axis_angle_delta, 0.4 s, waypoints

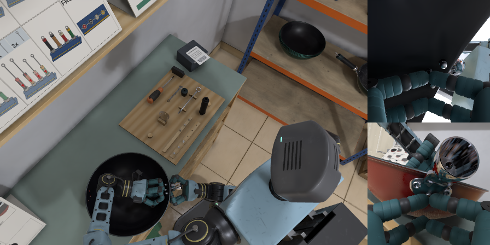R 290 189 50, 56 80 22, 75 -60 29, 0, tips 19 -7 109, 19 8 109, -19 4 109, -19 -7 117. L 267 198 76, -64 -74 -23, 16 -41 90, 0, tips 19 6 109, 19 -7 109, -19 -5 108, -19 5 108. Base. Camera 105 348 1090, 32 -34 -88, -60 -80 9

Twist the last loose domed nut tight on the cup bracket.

right position: 0.1 0.1 0.0; rotation: -0.59 0.80 -0.13 0.1; thumb: 0.0 0.3 -0.1; index: 0.0 -0.3 -0.2; middle: 0.0 -0.2 -0.1; ring: 0.0 0.2 -0.1
left position: 0.5 0.5 -1.9; rotation: -0.48 -0.79 -0.38 59.8; thumb: 0.0 -0.9 -0.7; index: 0.0 1.5 -1.3; middle: 0.0 1.3 -1.1; ring: 0.0 -1.2 -1.0
base: 0.0 0.0 0.0
